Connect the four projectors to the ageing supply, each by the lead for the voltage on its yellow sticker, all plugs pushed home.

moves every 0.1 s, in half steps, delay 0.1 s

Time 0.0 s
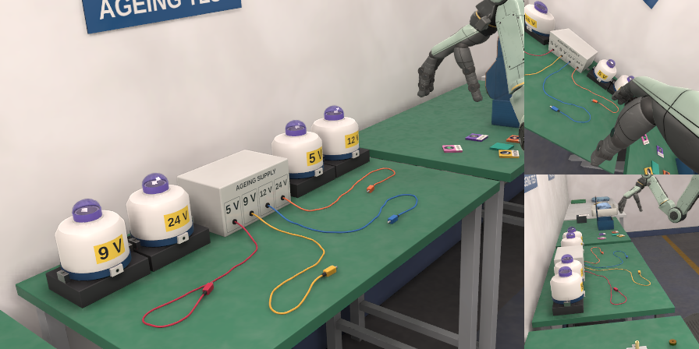C519 R604589619500600500427500568115t519487648i527625649m505626650r484626645e632596545

hold
B504500500
B513500500
B526500500
B538500500
B547500500
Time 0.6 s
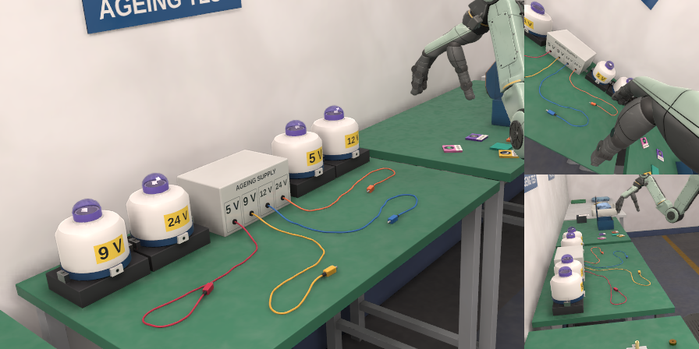C519 R599589623500600500427499568115t519487648i527625649m505626650r484626645e628596549

B551500500
B552500500
B550500500
B545500500
B536500500
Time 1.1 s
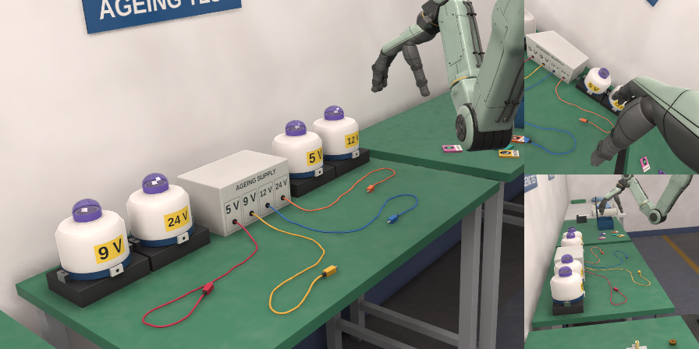C519 R577589643500600500427500568115t519487648i527625649m505626650r484626645e608596568

B525500501
B512500501
hold
hold
hold
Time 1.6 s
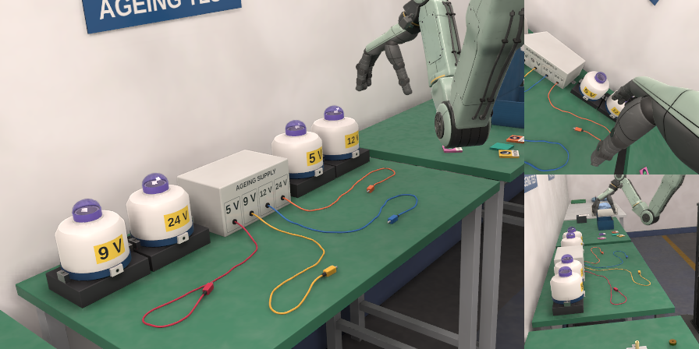C519 R571589649500600500427500568115t519487648i527625649m505626650r484626645e599596576

hold
hold
hold
hold
hold
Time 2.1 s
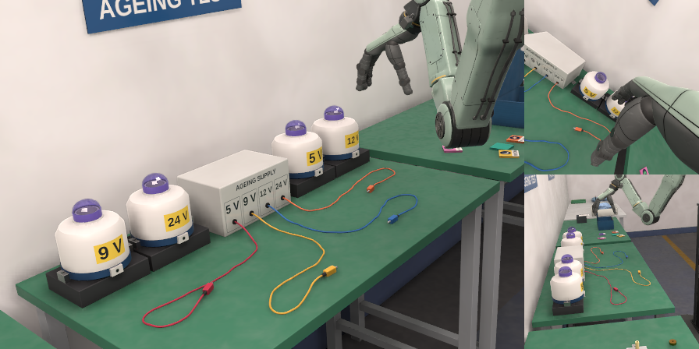C519 R571589649500600500427500568115t519487648i527625649m505626650r484626645e599596575

hold
hold
Ri499500500m500497500
Ri497500500m500477497r500485501
Ri495500500m501444479r500454492
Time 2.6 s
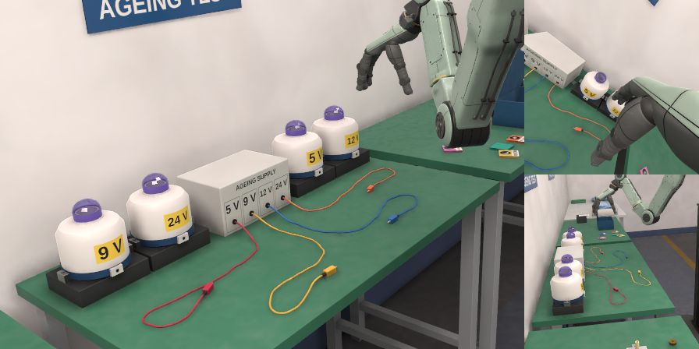C519 R571589649500600500427500568115t519487648i527625649m505623650r484626646e599596575

Ri494500499m502435451r502429461
Rm502456447r503442442
Rm502484464r503473450
hold
Rm500500496r500499492
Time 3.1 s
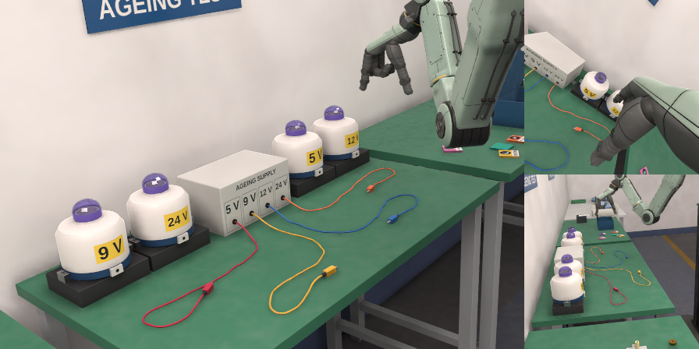C519 R571589649500600500427500568080t520487647i520620650m508553592r487548587e599596575

Rt500501500i499501500r500500495
R500514508497498503500t500504501i499497500m500500499r500501496
R501532521494496506500t500507501i500494500
R504554527490494510500t500509501i500491500
R502572526487490512500t500510501i500491500
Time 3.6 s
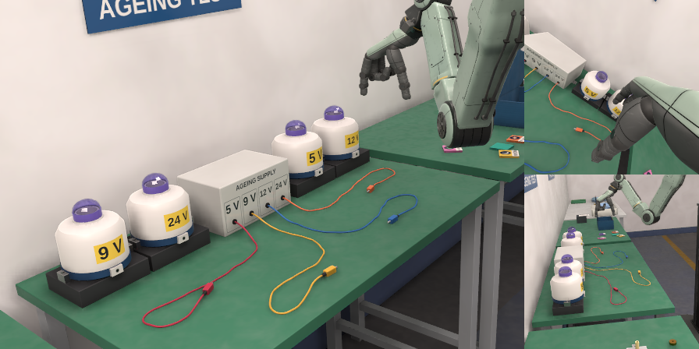C519 R571594652497600497425500566072t520493649i520615650m508552590r487549580e600596575

R501588524486490514500t500510500i500490500
R502596523483490514500t500511500i500490500
R502598520483488514500t500510500i500489500
R502596520486490514500t500510500i500489500
R501590518486490511500t500510500i500489500
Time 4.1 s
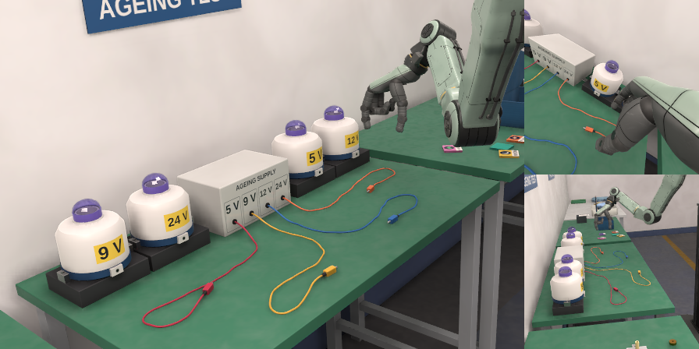C519 R571619657486597479419501558047t520509649i520598650m508552590r487549580e603596575

R502582517487492510500t500509500i500490500
R501576516487492510500t500509500i500490500
R501570513488492508500t500510500i501489500
R501562513490494507500t499510500i500494500
R500552511491496505500t500511500i500495500
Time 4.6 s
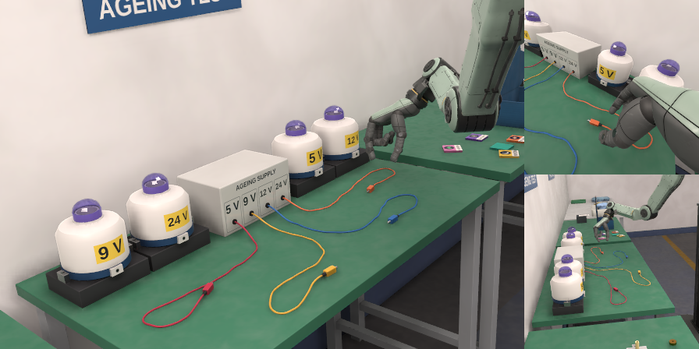C519 R571642661479591463414500550022t519525649i520581650m508552589r487549580e606589585

R501542510493496504500t500501499i500496499
R501530507497496503500t501508498i502488498m500500498r500500498
R501518504499498501500t500502500i500499500m500500501r500499500
R500510503t500503500i500499500m500500501
R499504501i499506501r500500501
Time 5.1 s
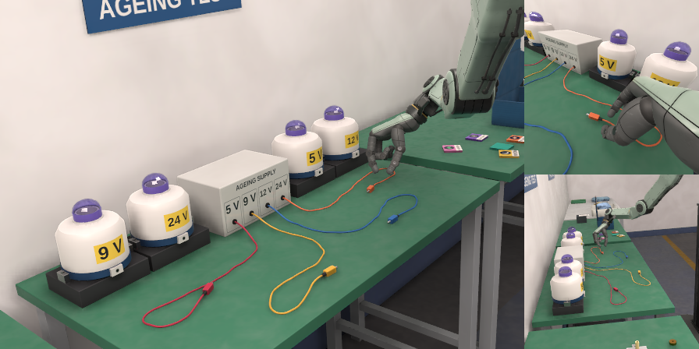C519 R571650663477588458412500548011t520533648i521575650m508552589r487548579e607583592

R500504500t500501500
R500502500
Ri500501500
hold
hold
R486504491
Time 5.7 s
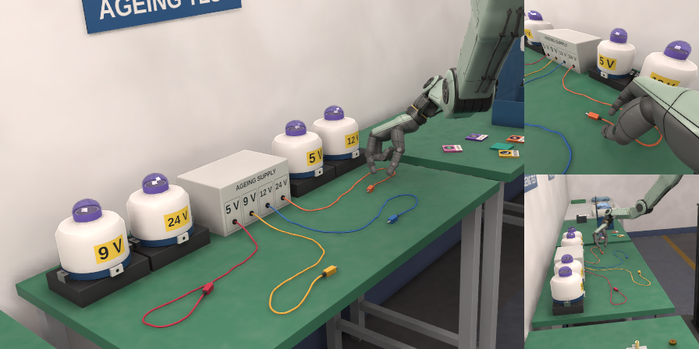C519 R571650663478588459412500548013t520534648i521578650m508552590r487548580e607582593

R474508481
R465516475
R462522475
R472526482
R486526491
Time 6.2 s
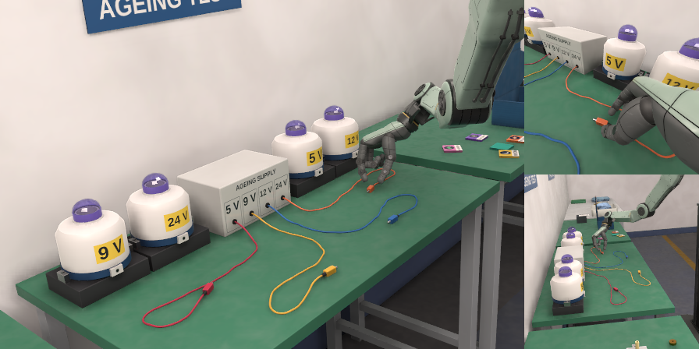C519 R563654658478588459412500548013t520534648i521578650m508552590r487548580e603587587

R497520497
R499512499
R500506500
hold
Rt499501500
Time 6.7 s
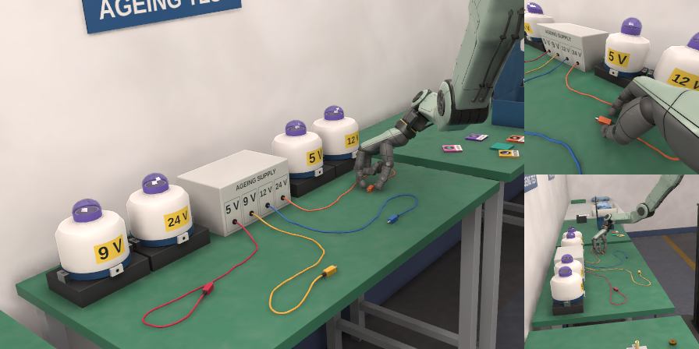C519 R562658657478588459412500548013t520534648i521578650m508552590r487548580e602587587

Ri500499500
Rt499504500i500495500
hold
R499504499t499505500i500495500
Rt499505500i501495500
Rt499505500i501495500
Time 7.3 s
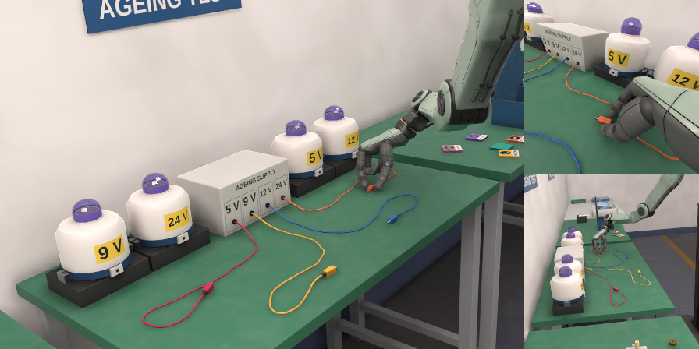C519 R562658657478588459412500548008t521536649i521573650m508552590r487548580e603587587

Rt499506499i501495500
Rt498507499i500495500
Rt498504499i500495500
Rt499506498i501496498m500500499r500500499
Rt499511497i501492497m500500496r500500497
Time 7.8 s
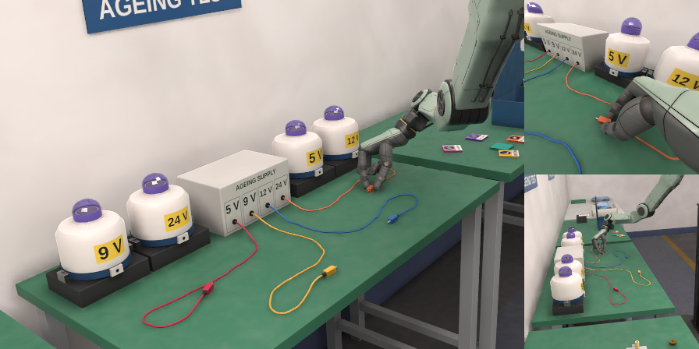C519 R562658657478588459412500548002t521538649i522567651m508552590r487548580e602587587

Rt500515495i502488495r500500496
R499502499m500500496
R499496499m500500496r500500496
R500486500t500513496m500500496
R500472500t500509498i501491497m500500496r500500497
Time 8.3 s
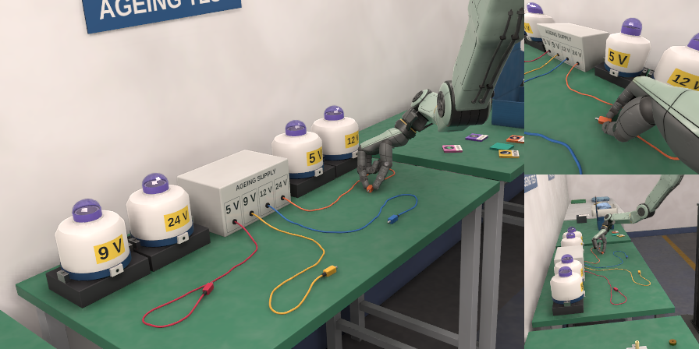C519 R562657657478588459412500548000t520541648i522567650m508553584r487548574e602588587

R500466500t500505499i501494498m500500496r500501497
R500468500t500506499m500500496r500501497
R500474500m500501497
R500486500m500501499r500501499
hold
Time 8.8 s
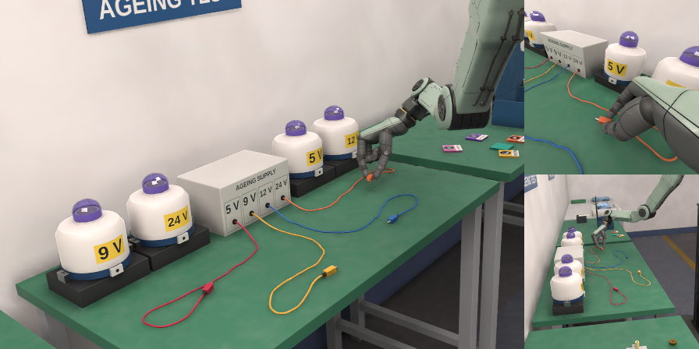C519 R562650657478589459412500548002t520540649i522568650m508553578r487549570e602589585

hold
R486488486499508501500
R474480470499516499500
R466480455499520499500t501507498
R460478449499522499500t501509498i501492498r500501499
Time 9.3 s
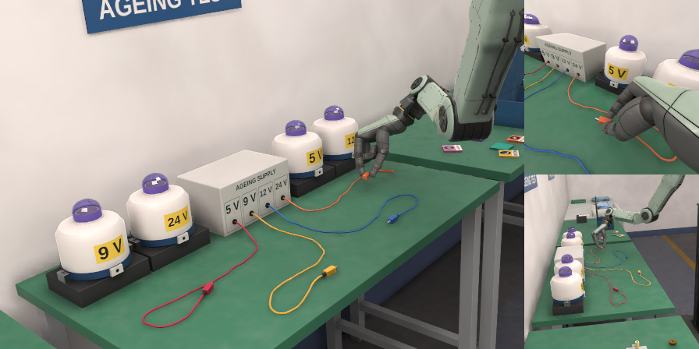C519 R558647653475588460416501555002t520540649i522568650m508554578r487550570e601594579

R456482445499524499500t502510497i502490497m500500499r500501498
R453484439497528497500t502511497i502488496m500500498
R448486434496530498500t502512496i502487495
R442486428497532500500t502513496
R438486421497534500500
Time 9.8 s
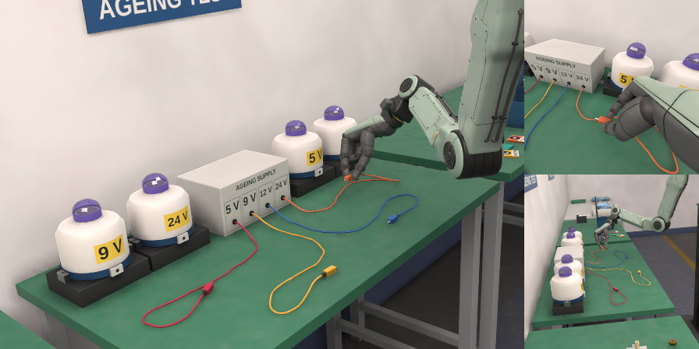C519 R545642637467588467434504575001t520540649i522567650m508554577r487551568e598606555

R437488419496536498500m500500499r500501499
R436492421496536498500
R437494425496534498500
R440494428497532500500
R441496432497530500500
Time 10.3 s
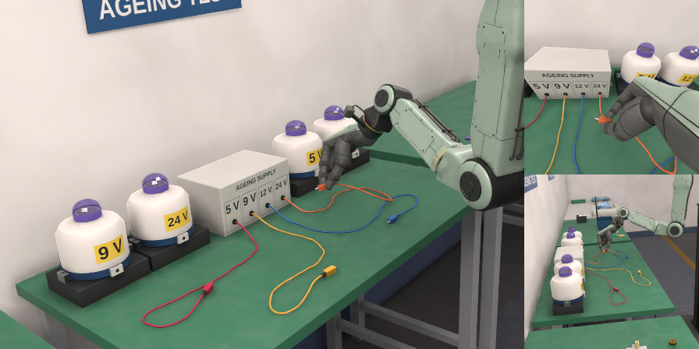C519 R527639616459588477463507593001t520540649i522567650m508554576r487552567e599611529

R444498435497528500500
R446498438496528501500
R448498439496528501500
R446498441496528501500
R445500442496526501500
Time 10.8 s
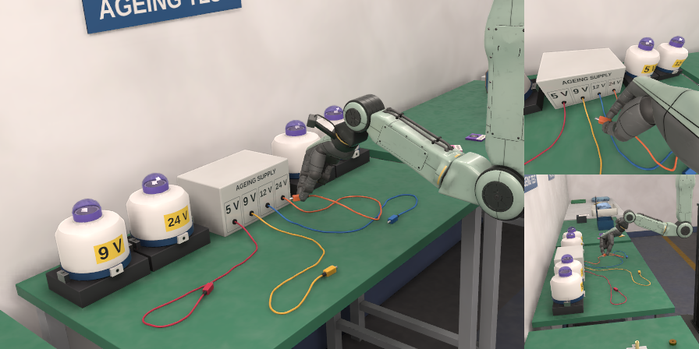C519 R511638598455588487490509599001t520540649i522567650m508554576r487552567e604612519

R443502443497526500500
R443502443496528498500
R441502441494530500500
R436504439496530501500
R429506437496532501500
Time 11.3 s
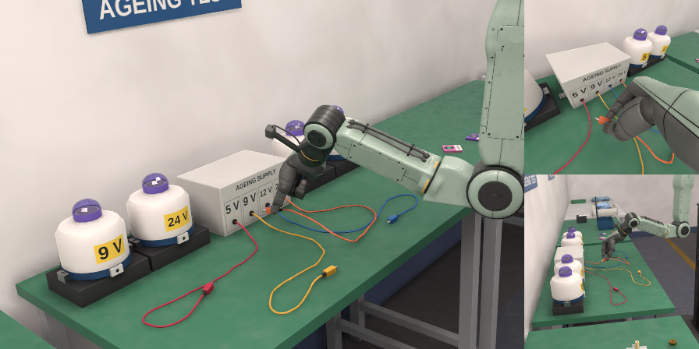C519 R495638582452588498517512598001t520540649i522567650m508554576r487552567e599612522

R422508436494534500500
R418510437494534500500
R417512441496534501500
R418512454496534501500
R419514464496532501500
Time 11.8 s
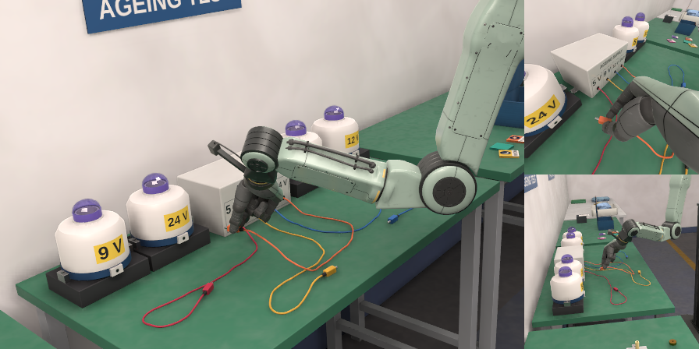C519 R473641566453588511548515586001t520540649i522567650m508554576r487552567e575608524

R423516480496528501500
R428516497496524501500
R440514510497520500500
R459510517497510500500
R476504518499504501500
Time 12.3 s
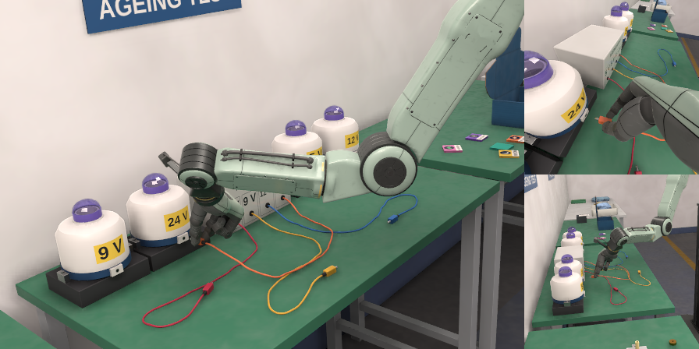C519 R454646564456588520567517572001t520540649i522567650m508554576r487552567e548597523

R490500512
R493500507t503511497i502489496
Rt503507499i501493498
R499500501t502506499i501494499m500500501r500499501
Rm500500502r500499502
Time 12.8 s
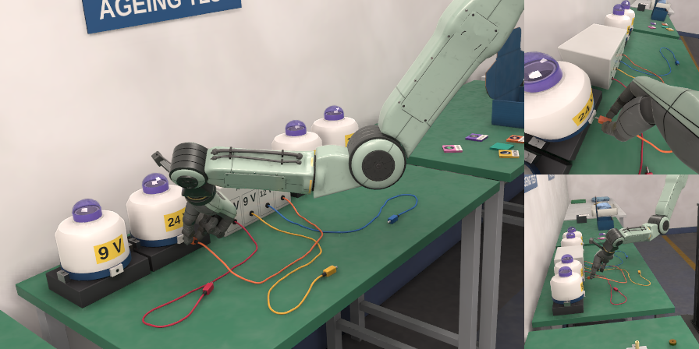C519 R451646566456587520568518571002t522540649i522568650m508554576r487552567e544594524

Ri501494498
R500500500t500506498m500500502
hold
hold
hold
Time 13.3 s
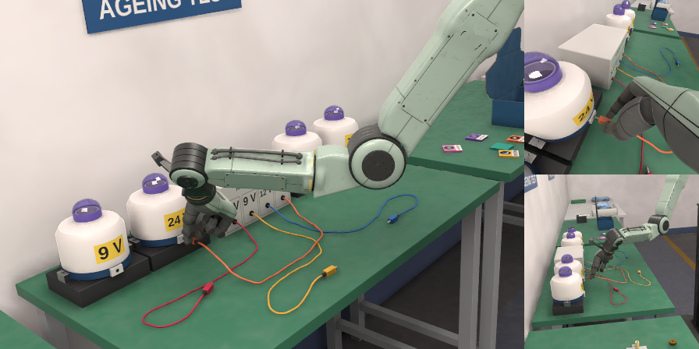C519 R451646567456587520568518571002t521540649i522568650m508554578r487551569e544594524

R501500501499498499500
R501502504499498496500
R498502504
R494500506
R491498508
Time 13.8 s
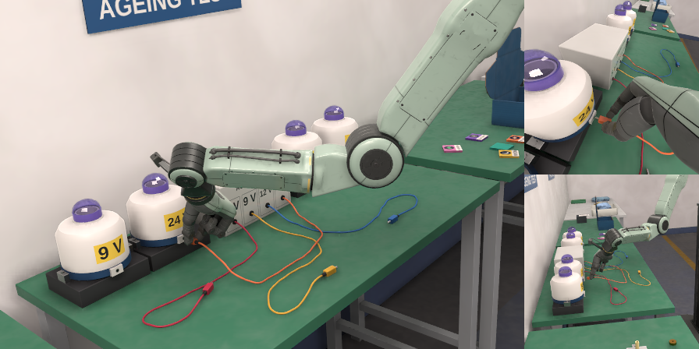C519 R451647567457588519568517572002t521540649i522568650m508554578r487551569e543593525

R491498508
R494500506
Rt502507498i501492497
Rt502508498i501490497m500500499
R497500503t503509498i502489497m500500498r500500499
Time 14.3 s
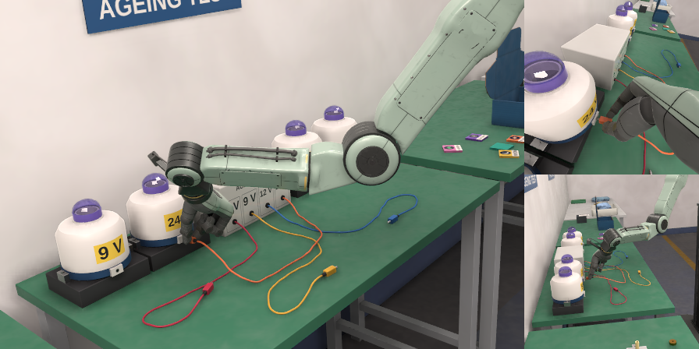C519 R450646568458589519568517572001t520540649i522568650m508554578r487551569e541592525

R497500503t503513497i503486495
R491502505497508500500t503521493i504478491m500499500
R484504507496516498500t504527490i505473487
R480504508497520497500i505473487m500500499
R477504511497522497500t506527490i506472487
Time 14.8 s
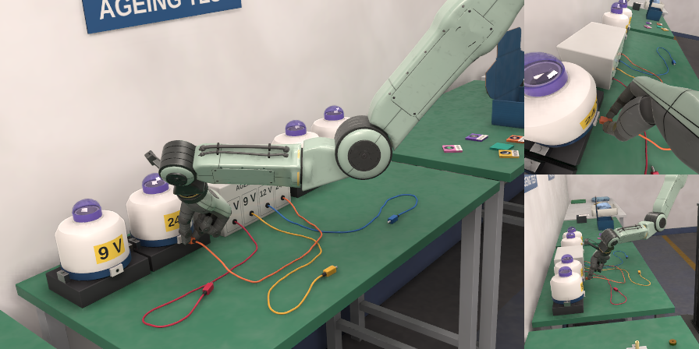C519 R449647569461590521575517564000t519542648i522567650m508553577r487551568e535587526

R476502512499522499500i505472488r500501499
R476502512499520499500
R476502512499514499500t505526490
R476502512497510500500
hold
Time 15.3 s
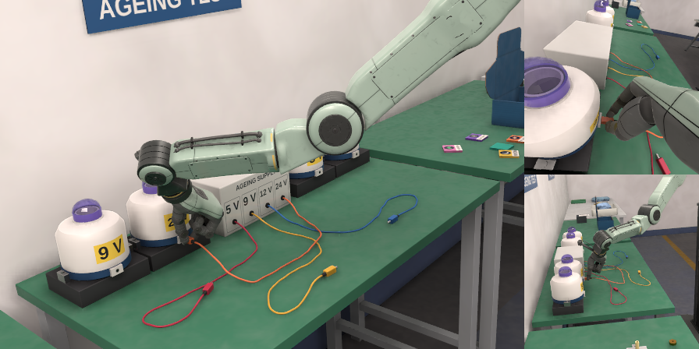C519 R447647569468591526585515551000t515546647i522570651m508554576r487552567e524576528

R480502511500500503500
hold
hold
R490502507t507520492i504472488
R497502503t507518494i504474490
R501500501t506517494i502476490
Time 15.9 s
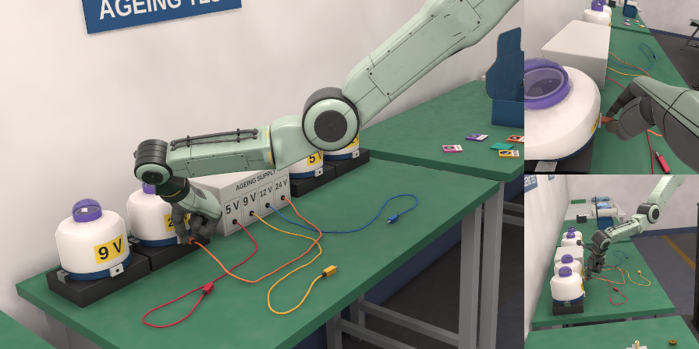C519 R447647569468591526585516550000t515545647i523570651m508554576r487552567e524576528

R503498503t503513496i500482493
Rt501505498i502494498
R500500500t501502500i503501501
Rt501501499i503501500
Ri502501500
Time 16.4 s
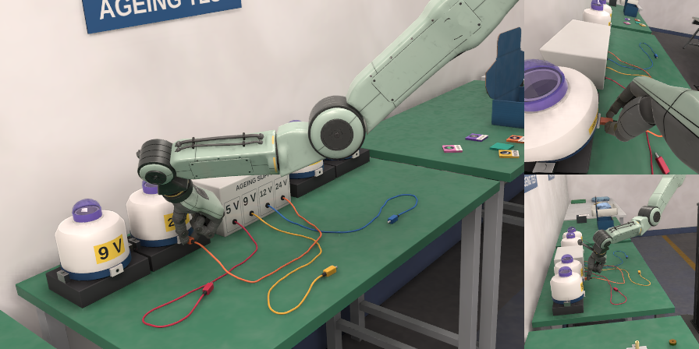C519 R448647569467591526585516550000t516542648i523570651m508554576r487552567e527579527

Rt501500499
Rt501498500i501503500
Rt502494500i499507499m500499504r500498503
Rt503490501i497508499m500499508r500497507
Rt502493501i496505500m500498509r500497508
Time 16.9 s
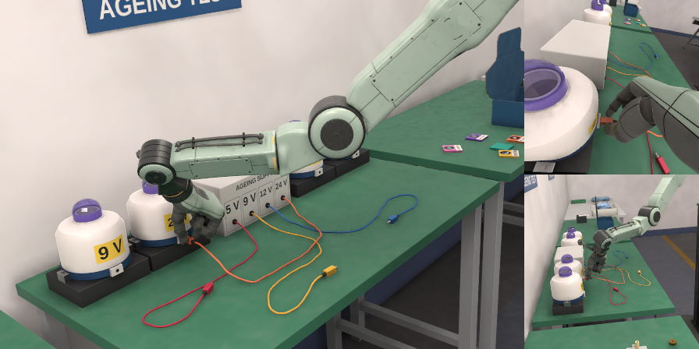C519 R448647569467591526585516551005t517540648i525574651m508553577r487552568e527579527

Rt501498501i497502500m500500507r500498507
Ri498500500m500500505r500499505
hold
Rm500500502r500500502
hold
